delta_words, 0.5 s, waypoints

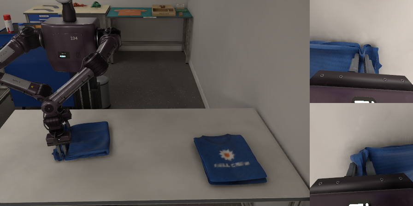R -498 934 1300, 22 97 4, 95 -23 24, 20. L -460 931 1090, 6 100 1, -98 6 -17, 13. Base. Camera 1753, 1 50 87, 100 -1 0

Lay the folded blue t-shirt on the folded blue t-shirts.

R right 3 away 1 tipaway 0 close 3 L right 2 down 3 tipleft 1 close 6 B500500500
